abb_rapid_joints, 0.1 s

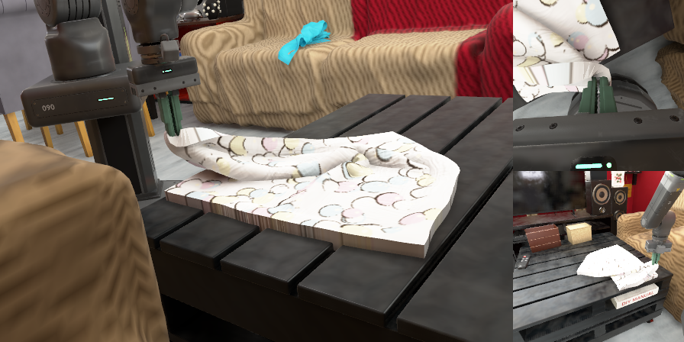R joints -38 51 98 0 31 17, 452 222 585, 0 0 -100, 37 -93 0, 3. Torso joints 255. Camera 1322 308 804, -94 5 -34, 10 99 -13
MoveAbsJ [-37.9,51.1,98.1,-0.3,30.9,16.6], vmax, fine, tool0;
g_MoveTo 3.3;
Set_torso [254.8];

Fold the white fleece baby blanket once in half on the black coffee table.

MoveAbsJ [-37.3,52.2,97.9,-0.3,30.0,16.1], vmax, fine, tool0;
g_MoveTo 5.7;
